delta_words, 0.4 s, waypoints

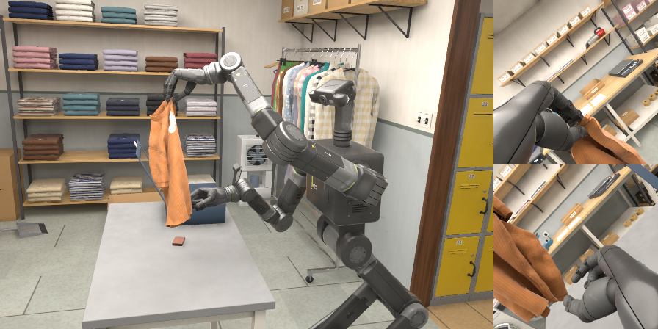R -166 511 1363, -42 14 -90, -91 0 42, 11, tips 15 29 124, 16 66 125, 6 43 74, -10 40 66, -21 39 60. L -235 141 1308, -56 83 3, 82 56 -5, 0, tips 15 -36 124, 22 -51 126, 4 -51 127, -12 -47 122, -27 -49 110. Base. Camera 713, 1 26 97, 100 -4 0

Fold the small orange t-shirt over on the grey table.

R left 8 down 5 near 22 tipaway 1 open 1t500498501i499500501m500500500r500500499 L right 1 tipaway 1 cw 1t507455473i496526486m501514492r500499500l500499500 B500499500
